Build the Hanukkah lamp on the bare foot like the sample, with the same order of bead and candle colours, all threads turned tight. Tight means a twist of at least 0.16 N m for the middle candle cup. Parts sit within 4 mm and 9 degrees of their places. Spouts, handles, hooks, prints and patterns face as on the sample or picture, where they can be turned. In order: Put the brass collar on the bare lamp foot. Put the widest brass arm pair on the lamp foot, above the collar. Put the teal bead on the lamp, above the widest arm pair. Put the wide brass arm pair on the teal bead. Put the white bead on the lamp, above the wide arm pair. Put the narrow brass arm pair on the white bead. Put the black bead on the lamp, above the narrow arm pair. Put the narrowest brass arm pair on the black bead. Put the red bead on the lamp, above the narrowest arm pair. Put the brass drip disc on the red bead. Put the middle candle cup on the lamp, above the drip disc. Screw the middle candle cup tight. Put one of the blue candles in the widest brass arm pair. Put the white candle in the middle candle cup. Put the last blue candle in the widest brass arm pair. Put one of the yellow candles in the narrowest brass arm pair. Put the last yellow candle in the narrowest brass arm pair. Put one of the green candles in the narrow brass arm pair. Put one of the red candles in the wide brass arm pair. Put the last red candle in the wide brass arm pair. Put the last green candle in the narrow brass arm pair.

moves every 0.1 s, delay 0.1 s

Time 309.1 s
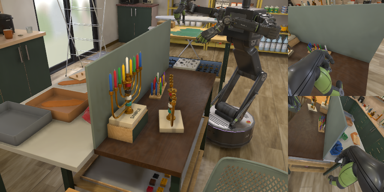C527 R571588788511599489432499427026t515518624i515575625m506544575r490540566l478540559e604573877 L599608693480587546592500539034t515487610i515419611m506457574r490460566l478461559e705580661

B496442520
B496445518
B496449517
B496454515
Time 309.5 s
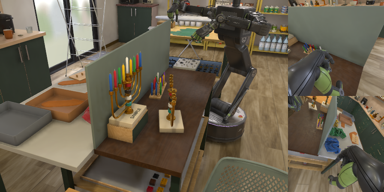C527 R560588802512599489436499423026t515518624i515575625m506544575r490540566l478540559e588573892 L593608708478587545590500545034t515487610i515419611m506457574r490460566l478461559e700580682

B496459514
B497465512
B498470510
B498476508
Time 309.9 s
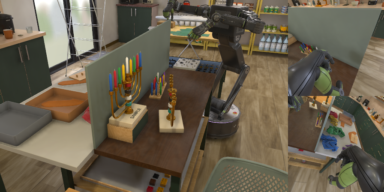C527 R552588810512599489439499421026t515518624i515575625m506544575r490540566l478540559e576573901 L589608718476587544588500548034t515487610i515419611m506457574r490460566l478461559e697580696

B498482506
B499489504
hold
hold
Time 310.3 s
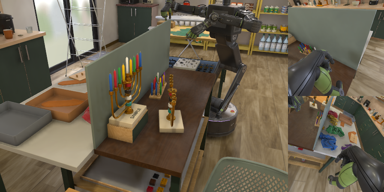C527 R549588813512599490440499420026t515518624i515575625m506544575r490540566l478540559e573573904 L587608722476587543587500549034t515487610i515419611m506457574r490460566l478461559e696580701

hold
hold
hold
hold
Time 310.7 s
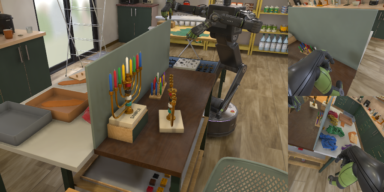C527 R550588812512599490440499420026t515518624i515575625m506544575r490540566l478540559e573573905 L588608721475587544587500549034t515487610i515419611m506457574r490460566l478461559e696580701

hold
hold
hold
hold
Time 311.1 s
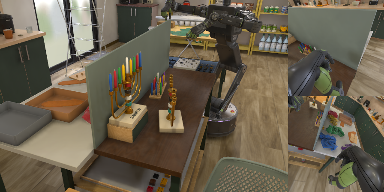C527 R549588813512599490440499420026t515518624i515575625m506544575r490540566l478540559e573573905 L587608721476587544587500549034t515487610i515419611m506457574r490460566l478461559e696580701

B504496506
B510489517
B518481529
B525473540
